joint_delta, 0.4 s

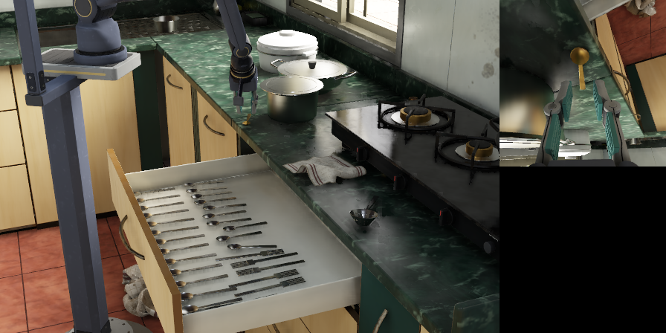R joints 14 61 36 118 -23 9 -71, 426 211 205, -8 46 -88, -99 -17 0, 27. Camera 942 -1548 837, -25 88 -41, 96 27 -2

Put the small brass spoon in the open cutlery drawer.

R493506495496499495501493
